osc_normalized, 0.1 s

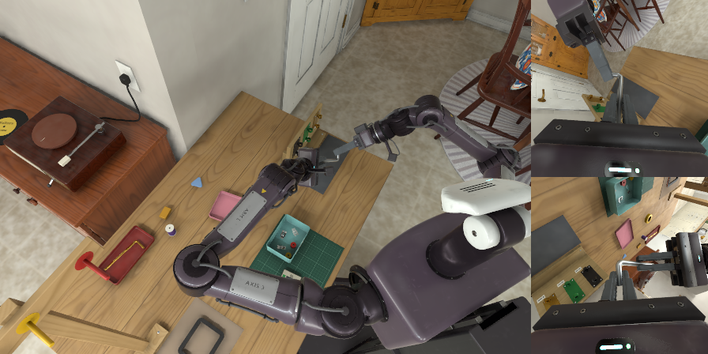R 489 -88 1007, 27 74 -61, -35 67 66, 9. L 479 -18 1008, 26 -76 -60, -65 32 -69, 9. Base. Camera 45 415 1932, 44 -23 -87, -45 -89 1

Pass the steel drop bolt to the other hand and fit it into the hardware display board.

[0.000, 0.000, 0.000, 0.000, 0.000, 0.000, 1.00, 0.000, 0.000, 0.000, 0.000, 0.000, 0.000, 0.49, 0.000, 0.000, 0.000]
